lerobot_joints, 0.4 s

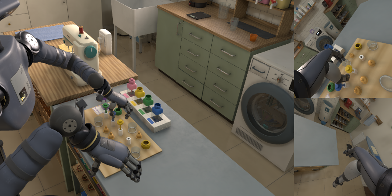R joints 41 74 -13 118 72 -90 31, 474 -385 378, 0 0 -100, 100 0 0, 96, tips 15 -12 123, 21 106 124, 4 106 125, -13 107 122, -28 104 102. L joints 35 46 -56 124 22 -85 64, 475 171 131, 0 0 -100, -100 -4 0, 48, tips 15 -15 124, 24 -78 125, 6 -79 125, -10 -40 66, -21 -39 59. Torso joints 817. Base. Camera 507 -902 987, 7 82 -57, 100 -6 4
{"right_j1.pos": 41.4, "right_j2.pos": 74.5, "right_j3.pos": -12.9, "right_j4.pos": 118.4, "right_j5.pos": 72.5, "right_j6.pos": -90.2, "right_j7.pos": 30.7, "right_grip.pos": 100, "right_thumb_x.pos": 14.9, "right_thumb_y.pos": -12.0, "right_thumb_z.pos": 123.1, "right_index_x.pos": 21.1, "right_index_y.pos": 105.6, "right_index_z.pos": 124.2, "right_middle_x.pos": 3.9, "right_middle_y.pos": 106.3, "right_middle_z.pos": 125.3, "right_ring_x.pos": -12.5, "right_ring_y.pos": 106.7, "right_ring_z.pos": 121.6, "right_little_x.pos": -28.2, "right_little_y.pos": 104.4, "right_little_z.pos": 102.2, "left_j1.pos": 35.4, "left_j2.pos": 45.6, "left_j3.pos": -55.5, "left_j4.pos": 124.4, "left_j5.pos": 21.9, "left_j6.pos": -85.3, "left_j7.pos": 64.0, "left_grip.pos": 50, "left_thumb_x.pos": 15.1, "left_thumb_y.pos": -15.2, "left_thumb_z.pos": 124.2, "left_index_x.pos": 23.8, "left_index_y.pos": -78.1, "left_index_z.pos": 125.4, "left_middle_x.pos": 6.4, "left_middle_y.pos": -78.6, "left_middle_z.pos": 125.0, "left_ring_x.pos": -9.8, "left_ring_y.pos": -40.0, "left_ring_z.pos": 65.8, "left_little_x.pos": -21.2, "left_little_y.pos": -39.4, "left_little_z.pos": 59.5, "t1.pos": 817.2, "forward.pos": 0.0, "left.pos": 0.0, "turn_left.pos": 0.0}

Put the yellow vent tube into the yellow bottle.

{"right_j1.pos": 41.4, "right_j2.pos": 74.5, "right_j3.pos": -12.9, "right_j4.pos": 118.4, "right_j5.pos": 72.5, "right_j6.pos": -90.2, "right_j7.pos": 30.7, "right_grip.pos": 100, "right_thumb_x.pos": 14.9, "right_thumb_y.pos": -12.0, "right_thumb_z.pos": 123.1, "right_index_x.pos": 21.1, "right_index_y.pos": 105.6, "right_index_z.pos": 124.2, "right_middle_x.pos": 3.9, "right_middle_y.pos": 106.3, "right_middle_z.pos": 125.3, "right_ring_x.pos": -12.6, "right_ring_y.pos": 106.7, "right_ring_z.pos": 121.6, "right_little_x.pos": -28.2, "right_little_y.pos": 104.3, "right_little_z.pos": 102.2, "left_j1.pos": 33.6, "left_j2.pos": 45.4, "left_j3.pos": -56.3, "left_j4.pos": 122.6, "left_j5.pos": 19.7, "left_j6.pos": -82.7, "left_j7.pos": 64.2, "left_grip.pos": 50, "left_thumb_x.pos": 15.2, "left_thumb_y.pos": -15.0, "left_thumb_z.pos": 124.2, "left_index_x.pos": 23.8, "left_index_y.pos": -78.0, "left_index_z.pos": 125.4, "left_middle_x.pos": 6.5, "left_middle_y.pos": -78.5, "left_middle_z.pos": 124.9, "left_ring_x.pos": -9.9, "left_ring_y.pos": -39.9, "left_ring_z.pos": 65.7, "left_little_x.pos": -21.0, "left_little_y.pos": -39.5, "left_little_z.pos": 59.5, "t1.pos": 817.2, "forward.pos": -0.1, "left.pos": 0.0, "turn_left.pos": 0.0}
